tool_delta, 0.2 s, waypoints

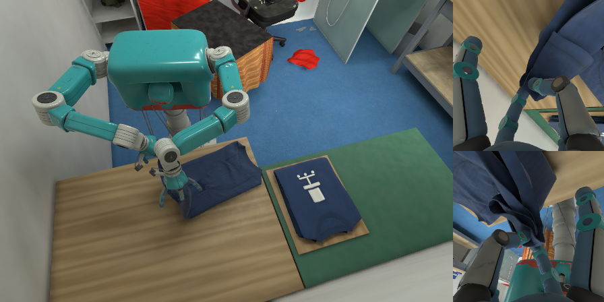R -267 901 523, 30 92 27, -50 -9 86, 0, tips 0 -5 121, 75 0 122, 0 7 125, -76 0 122. L -167 900 329, 10 92 -37, -45 38 81, 0, tips 0 8 121, 75 0 122, 0 -4 124, -75 0 122. Base. Camera 1132, 0 86 50, 100 0 0

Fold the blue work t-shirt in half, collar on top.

R511505496501500504500t500529475i500500500m500458451r500500500 L519504499500502504500t500473478i500500500m500541451r500500500 B500498519
